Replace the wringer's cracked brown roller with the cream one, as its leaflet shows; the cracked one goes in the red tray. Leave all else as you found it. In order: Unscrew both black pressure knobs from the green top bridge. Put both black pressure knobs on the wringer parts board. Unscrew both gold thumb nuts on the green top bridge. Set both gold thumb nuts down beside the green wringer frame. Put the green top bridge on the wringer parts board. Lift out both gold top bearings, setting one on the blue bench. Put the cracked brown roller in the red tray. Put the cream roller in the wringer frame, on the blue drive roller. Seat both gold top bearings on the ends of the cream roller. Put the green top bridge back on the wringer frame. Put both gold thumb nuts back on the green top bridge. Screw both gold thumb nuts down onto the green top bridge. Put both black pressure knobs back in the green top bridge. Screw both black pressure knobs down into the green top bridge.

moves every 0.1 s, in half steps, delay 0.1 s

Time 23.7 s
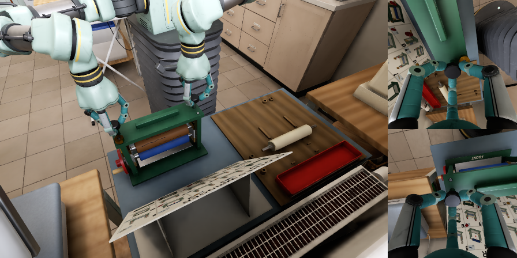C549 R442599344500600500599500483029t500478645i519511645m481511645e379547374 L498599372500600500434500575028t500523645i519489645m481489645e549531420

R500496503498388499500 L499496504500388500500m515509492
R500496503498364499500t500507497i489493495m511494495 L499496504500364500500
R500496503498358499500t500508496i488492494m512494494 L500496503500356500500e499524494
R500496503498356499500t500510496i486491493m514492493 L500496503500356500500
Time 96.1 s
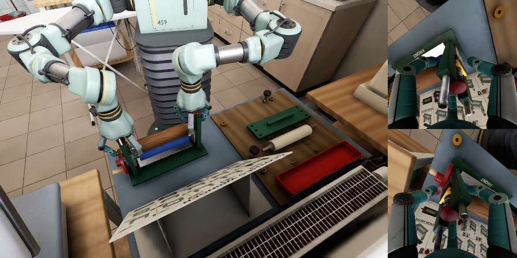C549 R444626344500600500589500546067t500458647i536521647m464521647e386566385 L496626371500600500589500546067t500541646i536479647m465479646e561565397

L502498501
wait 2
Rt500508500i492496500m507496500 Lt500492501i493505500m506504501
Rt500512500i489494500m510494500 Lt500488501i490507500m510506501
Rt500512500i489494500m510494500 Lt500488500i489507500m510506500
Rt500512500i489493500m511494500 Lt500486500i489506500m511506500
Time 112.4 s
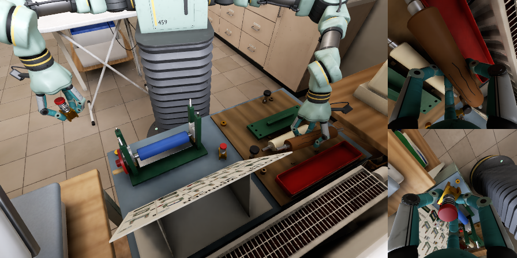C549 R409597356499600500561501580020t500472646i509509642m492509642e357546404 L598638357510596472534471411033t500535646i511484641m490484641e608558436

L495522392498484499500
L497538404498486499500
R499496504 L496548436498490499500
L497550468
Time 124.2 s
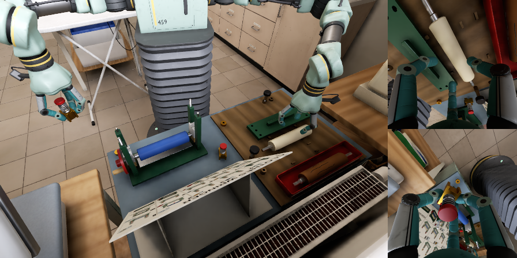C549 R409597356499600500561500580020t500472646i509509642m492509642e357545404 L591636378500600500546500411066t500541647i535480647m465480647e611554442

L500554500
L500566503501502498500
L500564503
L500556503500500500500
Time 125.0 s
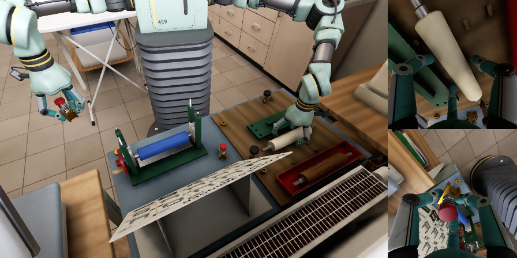C549 R409597356499600500561500580020t500472646i509509642m492509642e357545404 L591653377500600500545500411081t500548647i542476647m458476647e609563438

hold
hold
Lt500496500i496502500m504502500
Lt500488500i490506500m510506500
Lt500488500i490506500m510506500
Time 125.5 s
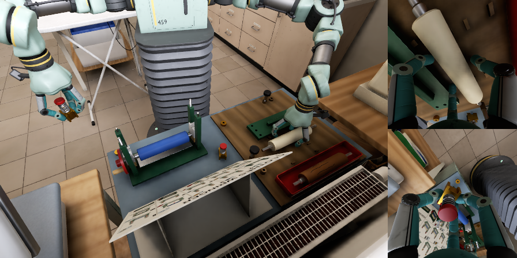C549 R409597356499600500561500580020t500472646i509509642m492509642e357545404 L591653377500600500545500411077t500546647i540477647m460477647e609563438

Lt500487500i489506500m510506500
Lt500498499i496502500m504502500
Lt500492497i493504497m507504497
Lt500483494i483511493m518511493
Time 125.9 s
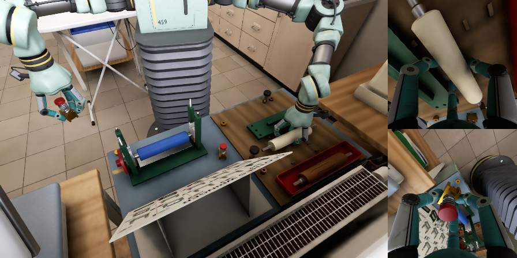C549 R409597356499600500561500580020t500472646i509509642m492509642e357545404 L591653377500600500545500411057t500538647i530482647m469482647e609563438

Lt500474490i473516486m527516486
Lt500475491i477515488m523515488
L499490502t500472490i480515489m520515489
L499482502i485515491m515514492
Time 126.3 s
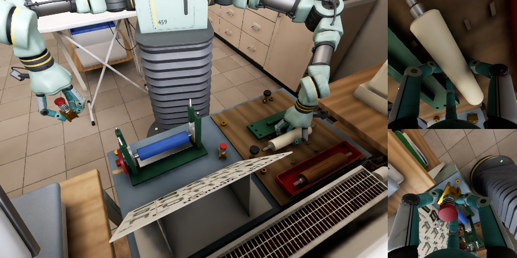C549 R409597356499600500561500580020t500472646i509509642m492509642e357545404 L591654378500600501545501411038t500537646i516484642m484485641e609563438

L499464502
L499442502
L493414499e506454505
L486390499
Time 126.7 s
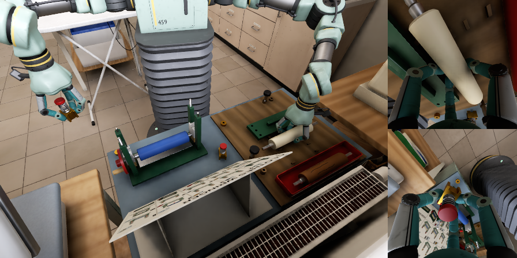C549 R409597356499600500561500580020t500472646i509509642m492509642e357545404 L591648378500600500545500411036t500536646i514484641m486484642e610559440

L458372495
L431368492
L393384488
L367406482
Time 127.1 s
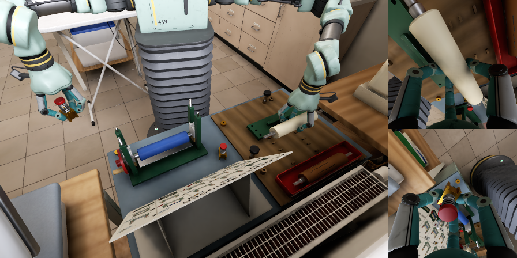C549 R409597356499600500561501580020t500472646i509509642m492509642e357545404 L584628376500600500545500411036t500536646i514484641m487484642e609549439

L350428482
L341440480
L340446482e426470409
L340446482e414470405
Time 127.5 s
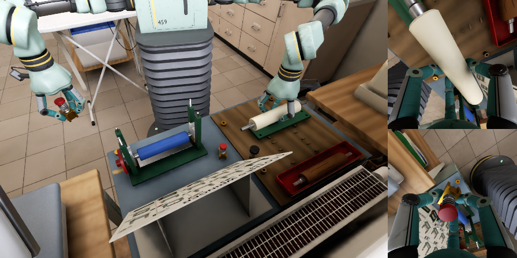C549 R409597356499600500561500580020t500472646i509509642m492509642e357546404 L559617373500600500545500411036t500536646i514484641m487484642e600544425

L340446482e407472408
L341446480e398474410
L341448480e385474413
L341450480
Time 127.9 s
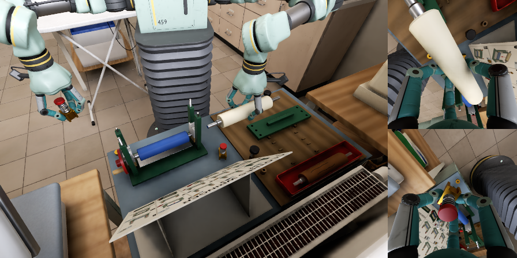C549 R409597356499600500561500580020t500472646i509509642m492509642e357545404 L531609369501600500545500411036t500536646i514484641m487484642e584539410

L340448482
L340446482
L341446483
L342450481
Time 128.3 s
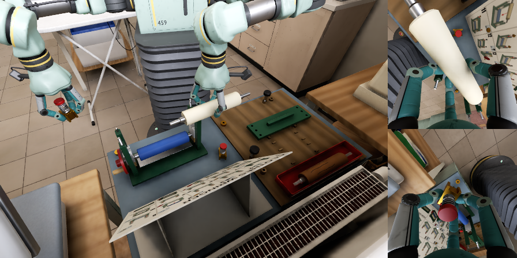C549 R408597356499600500561500580020t500472646i509509642m492509642e357546404 L504601365500600501545500411036t500536646i514484641m487484642e561534399

L342466481
L347490482
L376538487
L412582492
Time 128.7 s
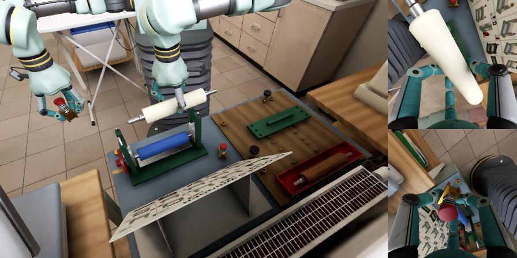C549 R408597356499600500561500580020t500472646i509509642m492509642e357546404 L477597361501600501545501411036t500536646i514484641m487484642e537534393

L457604497
L484600501
L500586503
L502568504
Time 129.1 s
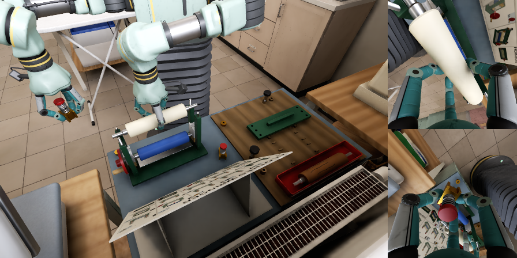C549 R409597356499600500561500580020t500472646i509509642m492509642e357546404 L468614360500600501545501411036t500536646i514484641m487484642e531546391

L502542504
hold
hold
hold
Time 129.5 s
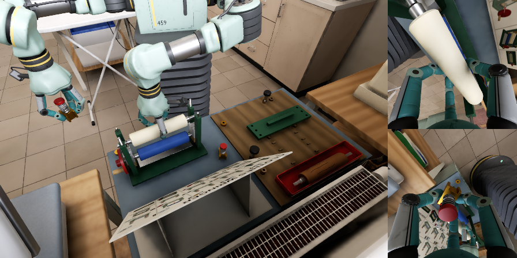C549 R408597356499600500561500580020t500472646i509509642m492509642e357546404 L468622360500600500545500411036t500536646i514484641m487484642e531550391

hold
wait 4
L506506505
L509518507499500502500
L509530507
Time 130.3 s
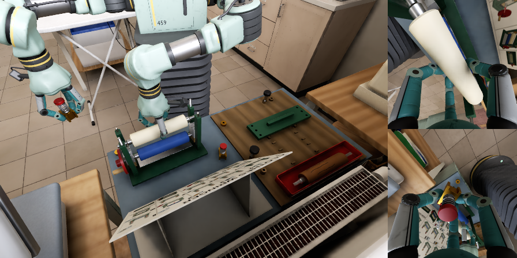C549 R408597356499600500561500580020t500472646i509509642m492509642e357546404 L469623360500600500545500411036t500536646i514484641m487484642e532551391

L506532505
L503528502
L502522501497500500500
L500518503
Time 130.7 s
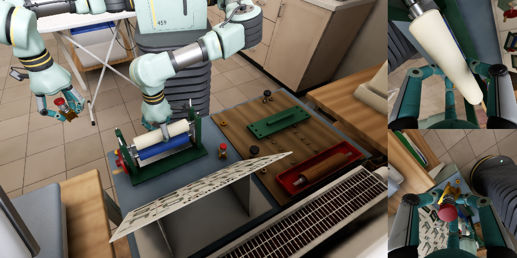C549 R409597356499600500561500580020t500472646i509509642m492509642e357546404 L470629361499600500545500411036t500536646i514484641m487484642e532555391

L502514504
L502508504
hold
hold
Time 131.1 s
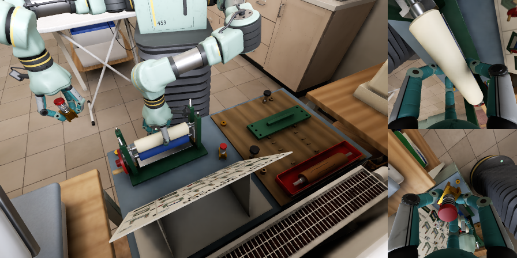C549 R408597356499600500561500580020t500472646i509509642m492509642e357546404 L469632361499600500545500411036t500536646i514484642m487484642e532557391

hold
Li488514492m512513492
Lt500481494i495509497m504509497
Lt500498499i512500503m488500503
Lt500509500i524493505m476493505
L502494504t500511500i526492504m474492504
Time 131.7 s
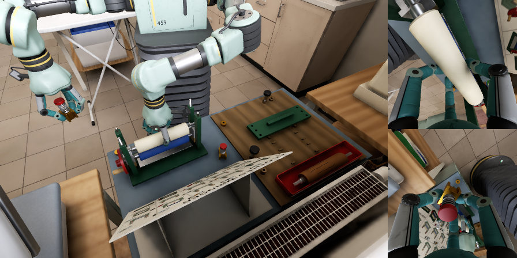C549 R408597356499600500561500580020t500472646i509509642m492509642e357546404 L469632361499600499545500411042t500537646i518482643m483482643e532557391

L502490504t500511500i523492502m477492502
L503472502t500504500i509498500m491498500
L503450502i501501500m498501500
L503428502500496500500t500499500m502502500
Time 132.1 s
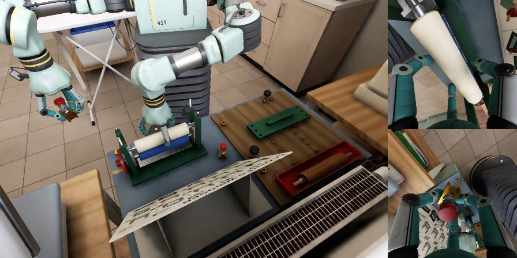C549 R408597356499600500561500580020t500472646i509509642m492509642e357546404 L469629361499600499545500411081t500547646i542476647m458475646e532554391

L505414504500490500500
L520394503500476500500
L544382502502460501500
L583390501503448500500
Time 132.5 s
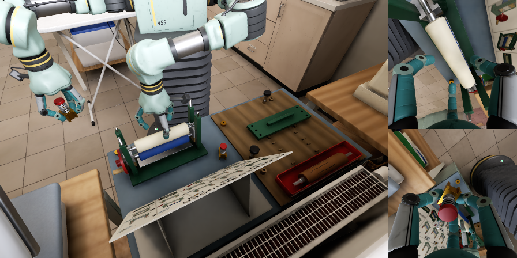C549 R408597356499600500561500580020t500472646i509509642m492509642e357546404 L471614361500600499553499415077t500547646i540477647m460477647e536543392

L621414501503442500500
L650450500501444498500
L662480500500446500500
L662516500500444500500
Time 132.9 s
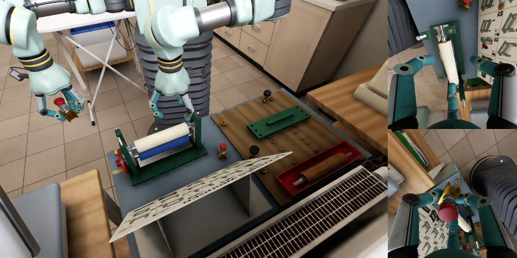C549 R409597356499600500561500580020t500472646i509509642m492509642e357546404 L491601360500600500577500436077t500547646i540477647m460477647e556537396

L654546501501442498500
L627586503501438498500
L596616501501438498500
L559638503500444500500
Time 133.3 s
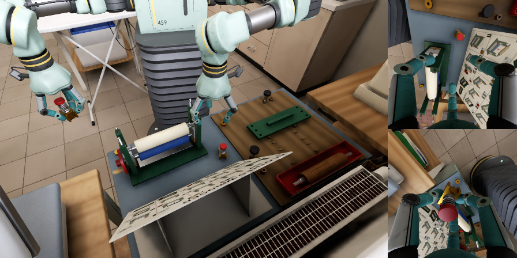C549 R409597356499600500561500580020t500472646i509509642m492509642e357546404 L516610360500600500594500467077t500547646i540477647m460477647e573546402

L532640502500450500500
L513620503500462500500
L505590504498472499500
L501550506
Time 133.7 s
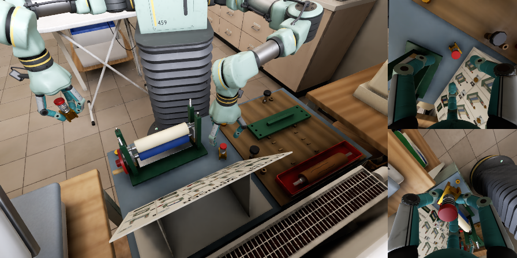C549 R409597356499600500561500580020t500472646i509509642m492509642e357546404 L521633360500600501600500494077t500547646i540477647m460477647e575561403

hold
L500504503500498500500
hold
hold
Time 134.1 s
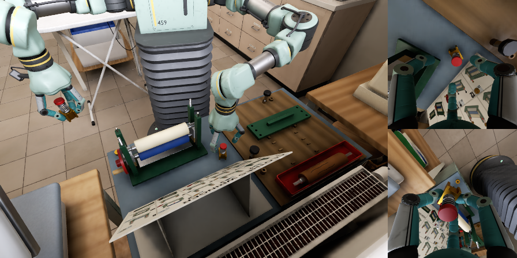C549 R408597356499600500561500580020t500472646i509509642m492509642e357546404 L521638360501600500600499499077t500547646i540477647m460477647e574563403

hold
hold
L502516501t500496500i496502500m504502500
L500536500499502502500t500495500
L500558500t500499500i499501500m501501500
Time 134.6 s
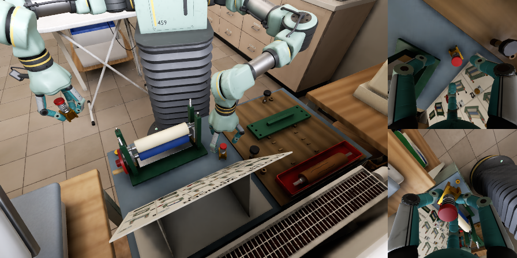C549 R408597356499600500561500580020t500472646i509509642m492509642e357546404 L521639360500600500600500499073t500545646i539478647m462478647e574564403

L500568500t500493499i491505498m509506498
L502568501t500498500i499501500m501501500
L500562503t500492499i490506498m510506498
L500548503t500502501i503498501m497498501
